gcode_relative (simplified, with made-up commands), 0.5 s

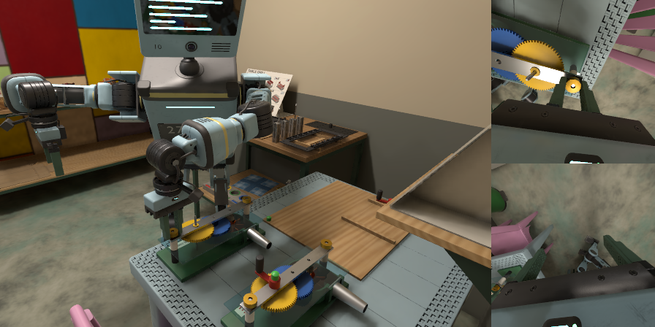R 393 -388 932, 1 0 -100, -81 -58 -1, 110. L 607 -23 834, -1 0 -100, 67 -74 -1, 26. Base. Camera 1263 96 1308, -91 9 -40, 9 100 2

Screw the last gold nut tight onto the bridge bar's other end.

T2 G91 G1 X-0.5 Y0.4 Z-0.3 A-0.2 B-0.7 C-63.5 S17.2
